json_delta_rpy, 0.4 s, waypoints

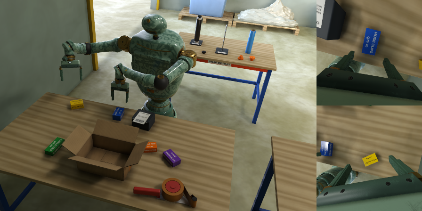R 503 -415 219, 34 24 -91, 56 -83 -1, 110. L 420 -97 113, 14 3 -99, 26 -97 0, 85. Base. Camera 1731 775 1149, -75 -34 -57, -44 90 5

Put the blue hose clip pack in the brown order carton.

{"right": {"position": {"x": 0.0, "y": 0.0, "z": -0.1}}, "left": {"position": {"x": 36.2, "y": 8.6, "z": -61.7}, "rotation": {"roll": -0.3, "pitch": 0.0, "yaw": -0.3}}}
